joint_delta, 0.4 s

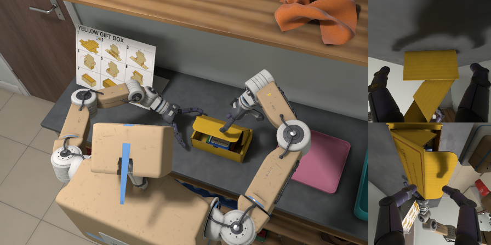R joints 110 19 -96 72 -73 36 -26, 450 -84 198, -12 47 -88, -99 1 14, 54, tips 0 -35 146, 0 35 146. L joints 79 31 -97 74 -34 31 -39, 469 70 44, -1 -81 -59, 100 -1 0, 126, tips 0 90 136, 0 -90 136. Torso joints 414. Base. Camera -284 -388 1397, 47 31 -83, 40 -91 -11

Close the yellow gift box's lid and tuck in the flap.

R495519498557535468544499i500500500 L492467505489506478511500t500490507i500509506
